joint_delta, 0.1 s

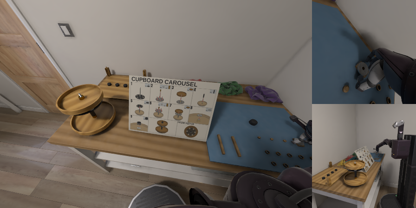R joints 71 99 -114 52 81 -38 71, 147 -781 16, -1 0 -100, -16 -99 0, 28, tips 12 11 91, 13 68 92, 5 37 57, -8 35 50, -18 34 45. Torso joints 647. Base. Head -16 46. Camera 127 -26 530, 67 -19 -72, -28 -96 0

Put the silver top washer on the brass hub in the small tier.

R500500500500500500500501t501500500i500500500m500500504r500499504l500499504 B500500500 E499500
